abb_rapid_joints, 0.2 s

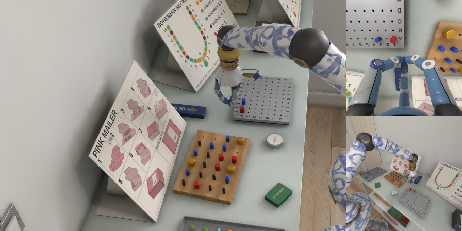R joints 10 44 -45 86 33 63 -104, 466 -330 914, 0 -1 -100, 74 67 0, 7, tips 0 -12 146, 10 6 146, -10 6 147. Torso joints 497. Camera 641 924 2017, 1 -74 -67, -99 7 -10
MoveAbsJ [10.2,44.0,-44.7,86.1,33.0,63.1,-103.8], vmax, fine, tool0;
g_MoveTo 7.5;
Set_thumb [0.0,-12.3,146.1];
Set_index [9.8,5.5,146.5];
Set_middle [-10.1,5.9,146.7];
Set_torso [497.4];

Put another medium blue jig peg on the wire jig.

MoveAbsJ [16.0,45.5,-45.5,84.0,33.8,64.1,-109.5], vmax, fine, tool0;
g_MoveTo 0.0;
Set_thumb [0.0,-2.5,141.2];
Set_index [-3.4,-1.9,138.3];
Set_middle [3.6,-1.7,138.4];
